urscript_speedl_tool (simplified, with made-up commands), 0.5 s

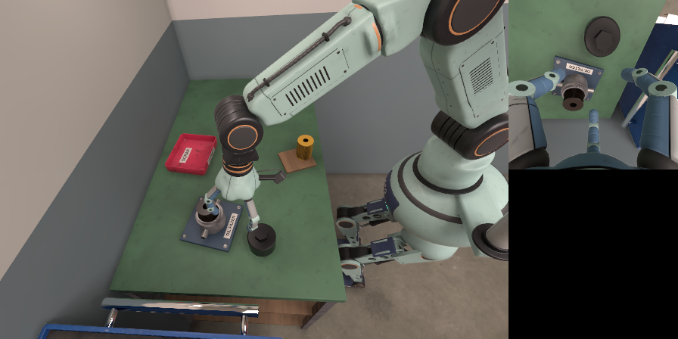R -73 514 286, -11 99 -9, -43 -13 -89, 92, tips 0 -54 146, 47 27 146, -46 27 146. Base. Camera 671, -5 78 62, 100 6 0

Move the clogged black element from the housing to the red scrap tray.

speedl(in_tool([-0.100, 0.005, 0.002, -0.18, -0.18, 0.96]), a=5)
rq_move(89)
set_thumb([0.000, 0.000, 0.000])
set_index([0.000, 0.000, 0.000])
set_middle([0.000, 0.000, 0.000])
set_base([0.000, 0.000, 0.000])
